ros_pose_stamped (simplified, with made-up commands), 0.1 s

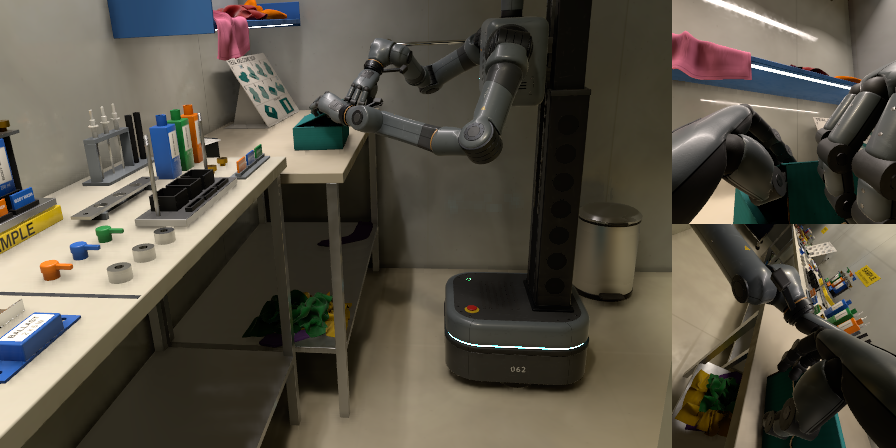R 503 39 904, 24 3 -97, 29 95 10, 52, tips 17 12 123, 27 81 124, 6 81 124, -16 82 121. L 611 81 918, 42 -81 -41, -71 -1 -70, 5, tips 16 -31 123, 24 -49 123, 6 -56 125, -14 -61 121. Base. Camera 263 1885 1187, 17 -93 -33, -98 -16 -5
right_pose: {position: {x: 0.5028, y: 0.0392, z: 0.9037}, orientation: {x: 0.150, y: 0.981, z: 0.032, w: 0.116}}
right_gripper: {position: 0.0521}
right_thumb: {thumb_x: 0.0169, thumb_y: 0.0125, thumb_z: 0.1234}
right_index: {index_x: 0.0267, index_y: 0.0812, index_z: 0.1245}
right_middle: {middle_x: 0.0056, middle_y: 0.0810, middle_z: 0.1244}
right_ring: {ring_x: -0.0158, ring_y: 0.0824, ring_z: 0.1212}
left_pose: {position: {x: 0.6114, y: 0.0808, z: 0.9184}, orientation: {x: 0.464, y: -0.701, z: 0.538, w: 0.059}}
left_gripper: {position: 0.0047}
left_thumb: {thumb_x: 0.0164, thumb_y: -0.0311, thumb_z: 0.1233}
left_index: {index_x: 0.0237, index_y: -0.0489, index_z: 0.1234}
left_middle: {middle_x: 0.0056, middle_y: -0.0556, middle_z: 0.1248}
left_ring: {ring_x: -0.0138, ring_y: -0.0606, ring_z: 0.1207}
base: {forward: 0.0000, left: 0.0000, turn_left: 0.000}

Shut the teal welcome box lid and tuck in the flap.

right_pose: {position: {x: 0.5073, y: 0.0199, z: 0.9300}, orientation: {x: 0.148, y: 0.983, z: 0.021, w: 0.104}}
right_gripper: {position: 0.0519}
right_thumb: {thumb_x: 0.0167, thumb_y: 0.0126, thumb_z: 0.1234}
right_index: {index_x: 0.0267, index_y: 0.0805, index_z: 0.1245}
right_middle: {middle_x: 0.0056, middle_y: 0.0815, middle_z: 0.1249}
right_ring: {ring_x: -0.0158, ring_y: 0.0812, ring_z: 0.1212}
left_pose: {position: {x: 0.6113, y: 0.0802, z: 0.9111}, orientation: {x: 0.475, y: -0.698, z: 0.531, w: 0.070}}
left_gripper: {position: 0.0000}
left_thumb: {thumb_x: 0.0275, thumb_y: -0.0527, thumb_z: 0.1153}
left_index: {index_x: 0.0236, index_y: -0.0455, index_z: 0.1220}
left_middle: {middle_x: 0.0056, middle_y: -0.0415, middle_z: 0.1180}
left_ring: {ring_x: -0.0137, ring_y: -0.0547, ring_z: 0.1187}
base: {forward: -0.0001, left: 0.0000, turn_left: 0.000}
